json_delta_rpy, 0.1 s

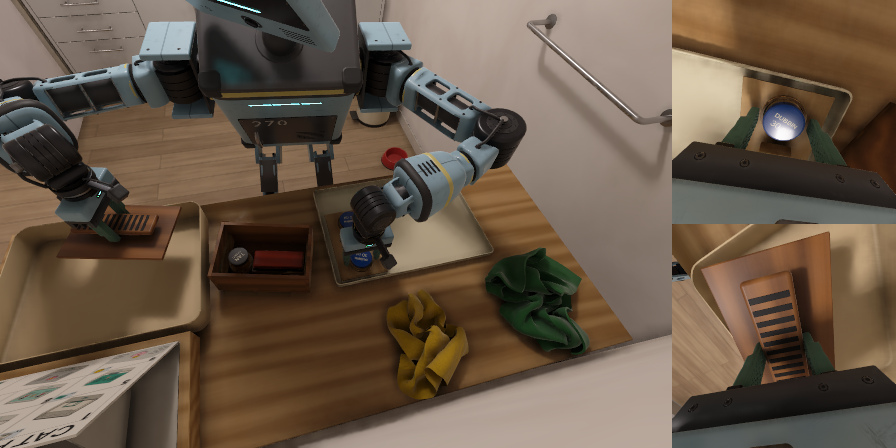R 411 -377 941, 2 1 -100, 99 -11 2, 50. L 481 160 829, 0 0 -100, 12 -99 0, 67. Base. Camera 815 31 1519, -53 9 -84, 11 99 4

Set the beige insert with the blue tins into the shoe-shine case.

{"right": {"grip": 0.36}, "left": {"position": {"x": -0.9, "y": 0.2, "z": 5.0}}}
